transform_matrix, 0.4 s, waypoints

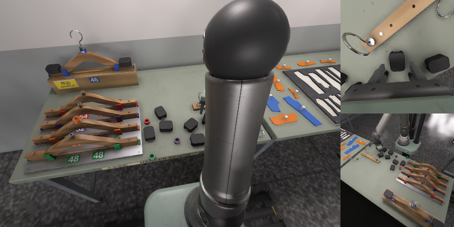R 412 -119 60, 0 0 -100, -52 -86 0, 68. Base. Camera 7 137 626, 61 -10 -79, -16 -99 0
matrix: 0.856 -0.516 -0.003 0.412 -0.516 -0.856 0.002 -0.119 -0.004 -0.001 -1.000 0.060; gripper: 0.068
base: 0.000 0.000 0.000

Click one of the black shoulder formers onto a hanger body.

matrix: 0.856 -0.517 -0.002 0.412 -0.517 -0.856 0.000 -0.119 -0.002 0.001 -1.000 0.018
